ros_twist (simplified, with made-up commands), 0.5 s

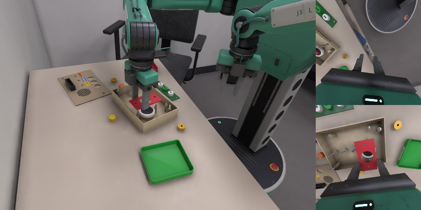R 629 -63 82, 2 0 -100, -4 100 0, 50. L 400 84 133, 0 0 -100, -65 76 0, 30. Base. Camera 902 397 506, -46 -62 -63, -83 56 6

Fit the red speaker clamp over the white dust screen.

right_twist: {linear: {x: -0.006, y: 0.005, z: 0.000}, angular: {x: -0.01, y: 0.01, z: 0.01}}
right_gripper: {position: 0.040}
left_twist: {linear: {x: 0.000, y: 0.000, z: 0.000}, angular: {x: 0.00, y: 0.00, z: 0.00}}
left_gripper: {position: 0.030}
cmd_vel: {linear: {x: 0.000, y: 0.000}, angular: {z: 0.000}}
